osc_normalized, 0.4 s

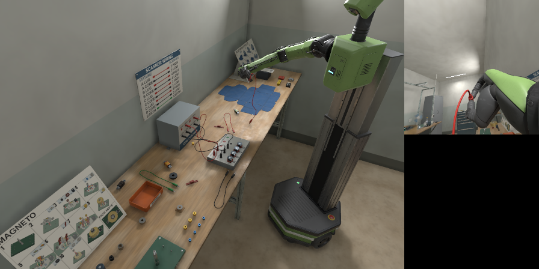R 401 -344 386, 13 97 -22, 63 9 78, 1, tips 18 35 107, 19 57 109, 6 45 63, -10 43 55. Base. Camera 1203 863 1059, -30 -74 -61, -92 38 -1

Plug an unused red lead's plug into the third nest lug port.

[0.077, -0.103, -0.428, -0.202, 0.183, -0.355, 1.00, 0.009, 0.048, -0.034, 0.011, -0.042, -0.037, 0.000, 0.000, 0.000, 0.000, 0.000, 0.000, 0.000, 0.000, 0.000]
